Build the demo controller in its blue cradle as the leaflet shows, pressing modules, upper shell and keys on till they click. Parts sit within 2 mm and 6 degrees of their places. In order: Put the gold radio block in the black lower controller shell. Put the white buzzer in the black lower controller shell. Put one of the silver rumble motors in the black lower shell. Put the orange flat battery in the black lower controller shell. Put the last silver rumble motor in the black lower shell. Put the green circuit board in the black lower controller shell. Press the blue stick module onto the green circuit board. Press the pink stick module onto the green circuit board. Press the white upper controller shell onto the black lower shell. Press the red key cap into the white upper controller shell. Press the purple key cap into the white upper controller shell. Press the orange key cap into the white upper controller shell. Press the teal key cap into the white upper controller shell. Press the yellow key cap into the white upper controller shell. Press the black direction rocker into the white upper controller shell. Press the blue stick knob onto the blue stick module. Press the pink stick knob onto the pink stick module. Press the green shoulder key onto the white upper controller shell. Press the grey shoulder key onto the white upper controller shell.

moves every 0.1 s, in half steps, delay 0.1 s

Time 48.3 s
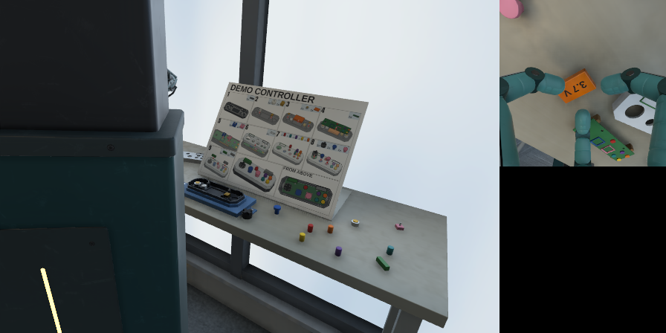C522 R417592490500600500598500478043t500470636i526515636m475515637e442524421

R497512489500494500500
R497520491500494500500
R499524496
R501522498
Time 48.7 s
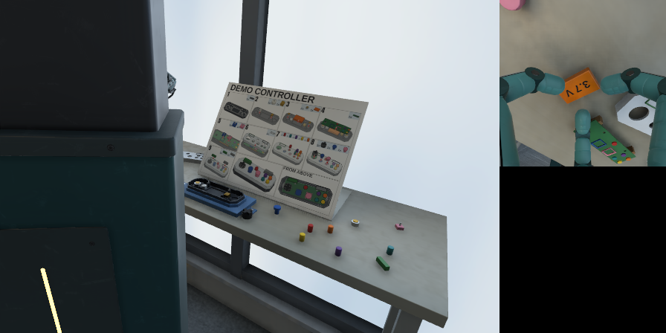C522 R416594489500600500598500481043t500470636i526515636m475515637e442524421

R500516500
R500508500
R500504500
hold
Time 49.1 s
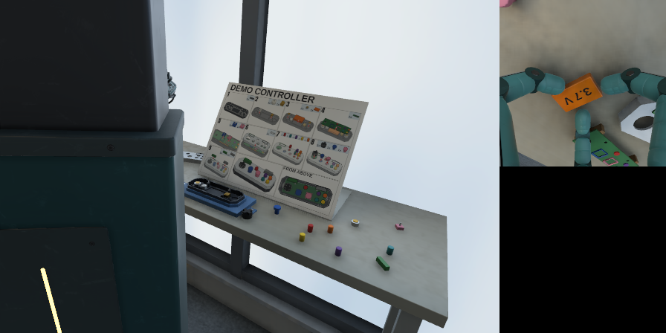C522 R417597488500600500598500482043t500470636i526515636m475515637e442524422

hold
Ri498499500m503499500
Rt500502500i496498500m504497500
Rt500503500i496498500
Rt500505500i496498500m505497500
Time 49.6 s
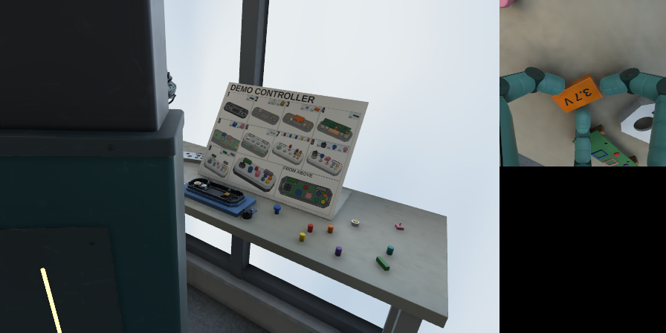C522 R417598488500600500598500482040t500471636i524514636m476514637e442524422

Rt500504500i496498500m505497500
Rt500501500i496498500m502499500
Rt500500499i499500499m502499498
Rt500502498i497498498m505497497
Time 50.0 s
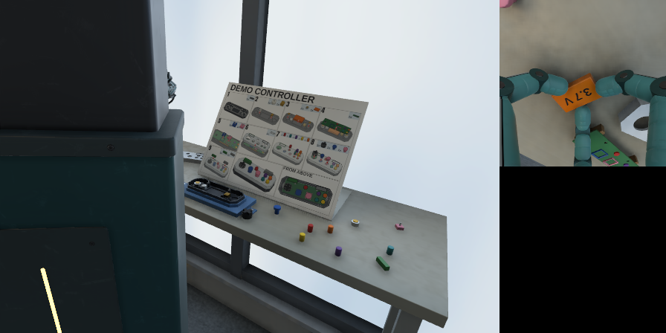C522 R417597488500600500598500482033t500473637i521512637m479512638e442524422

Rt500503498
hold
hold
R502484499500504500500i498499499m504497497
R506468493500510500500
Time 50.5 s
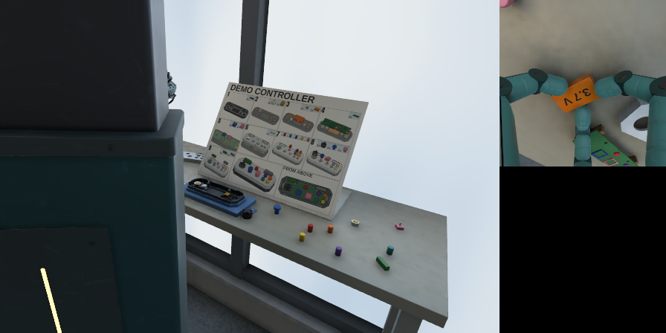C522 R417597488500600500598500482033t500473636i520512636m480512637e442524422

R524462476500522500500
R543464454500534500500
R559472434500540500500t500504498i498498499m505496497
R568480424498542499500i497498499m505496497
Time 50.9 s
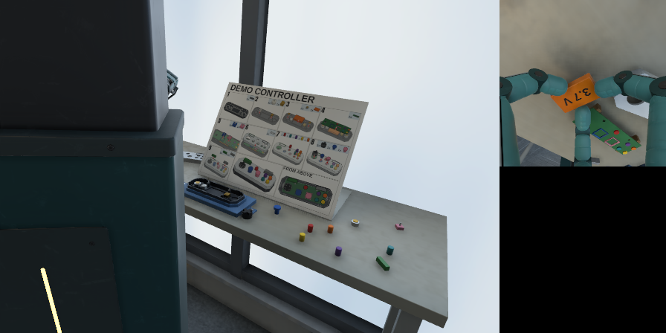C522 R421591484500600500595500468032t500473636i520511636m480512637e444532412

R575488418498542499500m505496497
R578492419498542499500i497498498m505496496
R579494417498542499500i497498498m505496497
R577496416498540499500i497498498m505495497
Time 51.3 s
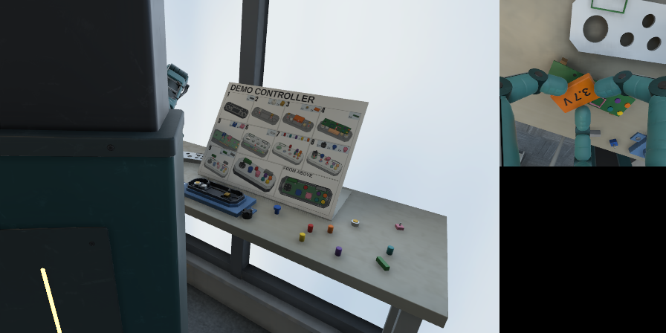C522 R438587466499600500579501438032t500473637i520511636m480512637e451544388

R577496416499540498500m505495497
R577494416499540498500m505495496
R576494418498540499500m505495496
R576494418498540499500i498498498m505495496
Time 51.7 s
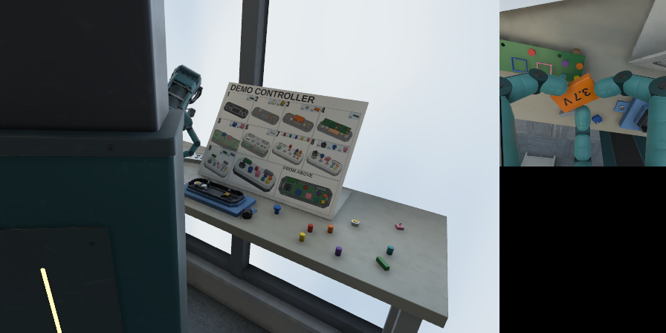C522 R452586451500600501561501421032t500473637i520511636m480512637e451547374

R577494416498540499500i498498499m505495497
R579494417499542498500i498498499m505495497
R579496417499542498500i498498499m505495497
R576498418499542498500i498498498m505495496
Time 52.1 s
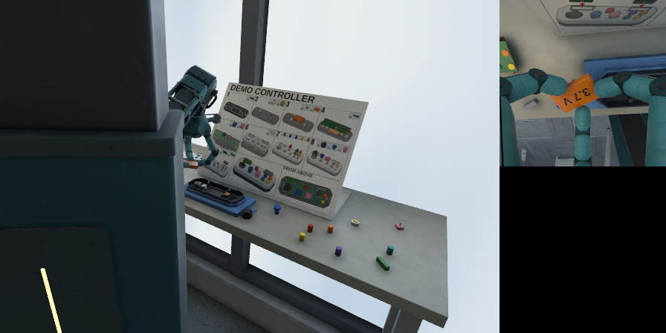C522 R468584434499600501536501407032t500473637i520511636m480512637e448548360

R571504423498542499500t500505497i498498498m505495496
R564512433498542499500i498498498m505495496
R545520455499534498500i498498499m505495497
R524526476499522498500i498498499m505495496
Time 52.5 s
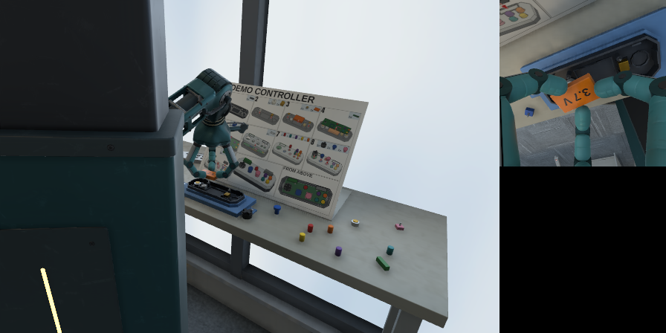C522 R482585418499600501506501400032t500473636i520511636m480512637e442547354

R509520492i498498499m505494496
R502510499t500503498i500499500m503496497
R500502500499500498500i500499500m503496497
Rt500504498i500499500m503496498
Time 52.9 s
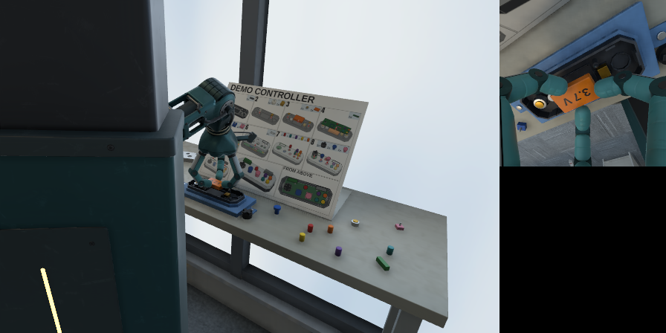C522 R485589415500600500497500400032t500473636i520511636m480512637e439547352

Ri500499500m503496498
Ri500499500m503496498
R500506500i497499498m504496497
R500516500500502500500m504496497
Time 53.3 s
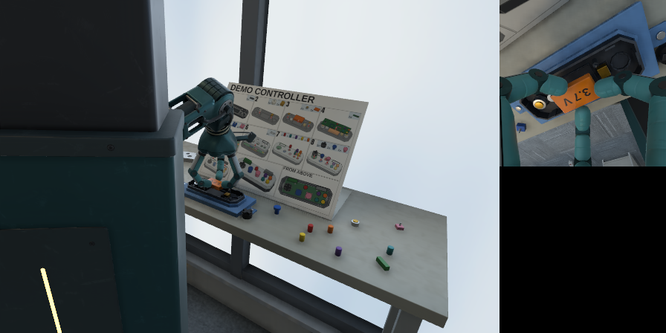C522 R485588415501600500496500400032t500473636i520511636m479512637e439547352

R500520500i498499499m504495497
R500514500t500503498i499499499m504496497
R500510500m504496497
R500506500m504496497
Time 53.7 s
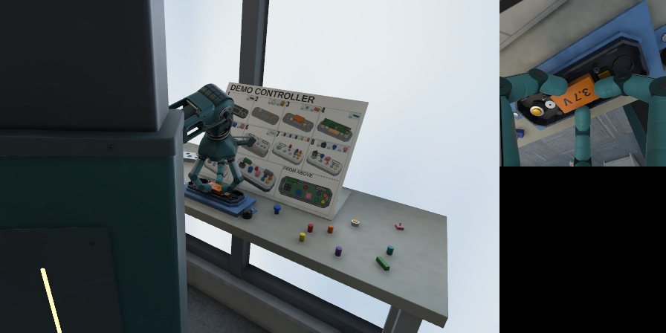C522 R485592415500600500496500400032t500473636i520511636m479512637e439547351

R500504500m503496498
Rm503496498
Rm503496498
Rt500504498i498499499m504495498
Rm504496498
Rt500502499i499499500m502498499
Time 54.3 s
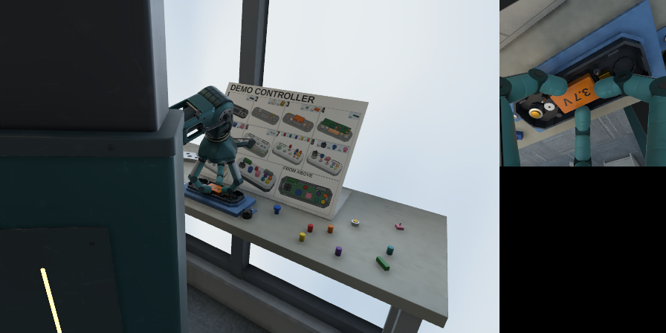C522 R485592415500600500496500400032t500473636i520511635m479512636e439547351

Rt500499500i501500500m499500500
hold
Rt500498500i502501500m498501500
Rt500497500i503502500m497502500
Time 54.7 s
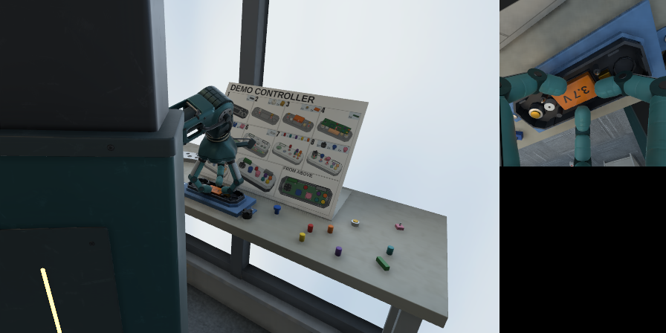C522 R485593415500600500496500400033t500472636i520512635m479512636e439547351

hold
Rt500498500
Rt500501501i502501501m498501501
Rt500499501i499499499m501499499
Rt500501500i496498498m504498498
Rt500502498
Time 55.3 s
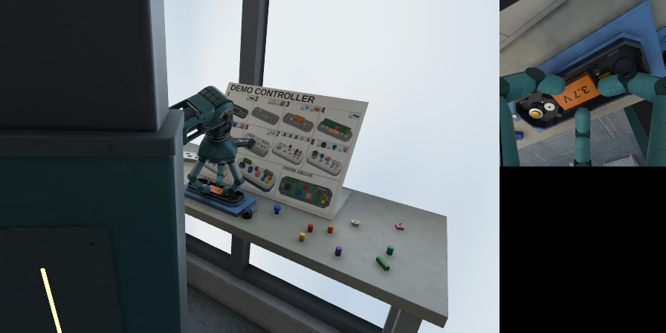C522 R485592415501600500496500400038t500470636i523513635m477513636e439547351

R500498500t500501500i503502501m497502501
R500494500
R500488500i504502502
R500482500
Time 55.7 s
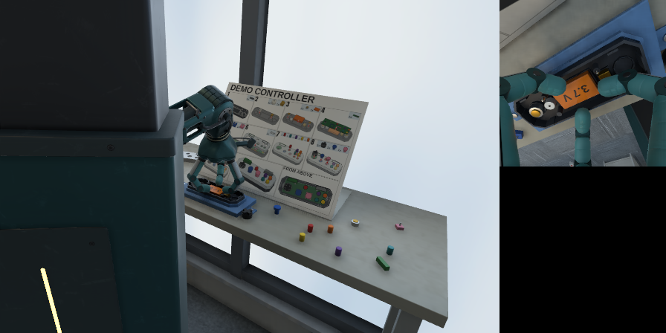C522 R485592415501600500496500400039t500471636i524514636m476514636e439547351

R500480500
R500484500
hold
hold
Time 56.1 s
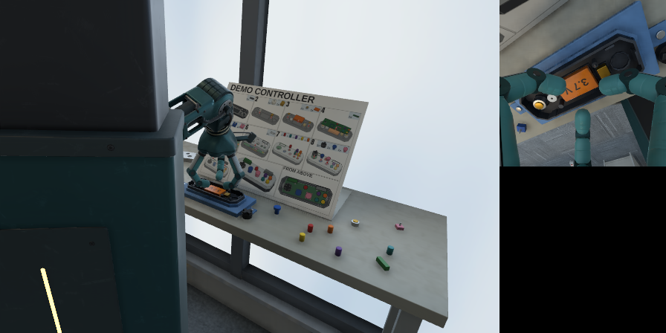C522 R485588415501600500496500400040t500472636i524514636m475514636e439547352

R502498501500498500500t500502500
R507484498503484497500t500506500i496498500m504498500
R516472494504470493500
R529470488506456485500i496498500
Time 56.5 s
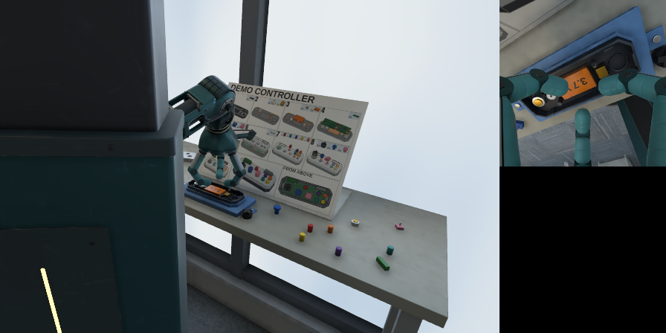C522 R487585415503600502506502400033t500476636i522513636m478513636e440547353

R541476483509448478500t500503500i496498500m504498500
R551486477509444471500m504498500
R555494477506444466500t500499500m501499500
R557502475502444465500t500501499i496498498m504498498
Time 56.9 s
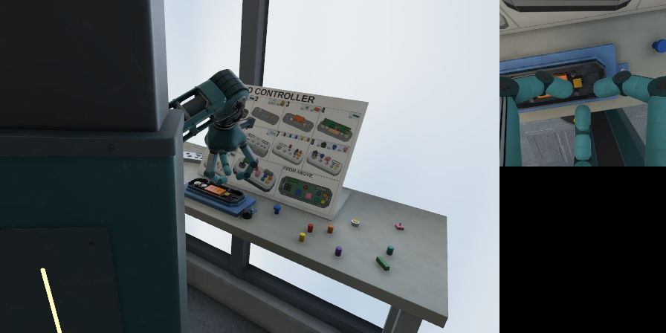C522 R497582411519597512544502410026t500479636i518511636m481511636e439547356

R557506475498444464500t500499500i499500500m501500500
R557510475494444463500t500502499i497499499m503498499
R555512477491446462500t500501501i501500501m500500501
R555514477489446461500t500501500i498499500m501499500
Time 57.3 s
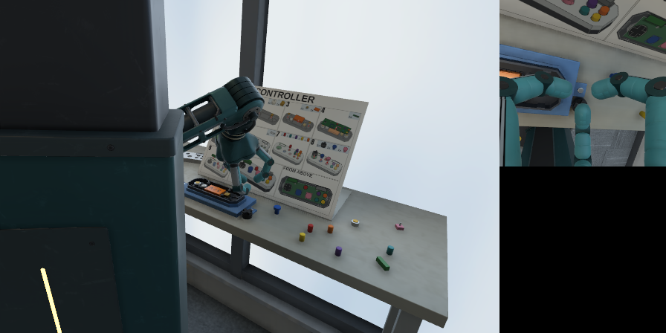C522 R508583406536591520571488431023t500479636i516509635m483510635e441548358

R552512478484448462500t500500501i501501501m499501501
R551512477479448465500
R548512479474448467500
R545512482472448469500
